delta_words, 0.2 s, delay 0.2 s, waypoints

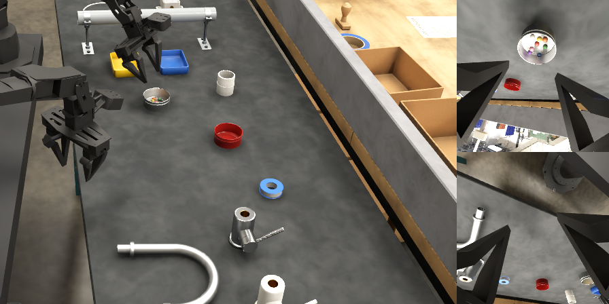R -219 845 1020, 0 100 1, -80 0 61, 66. L -113 885 1467, 45 87 -21, 40 1 92, 65. Camera 977, 6 61 79, 100 -9 0

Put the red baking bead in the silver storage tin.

R down 1 tipnear 1 close 1 L left 18 up 26 away 9 tipaway 0 open 1
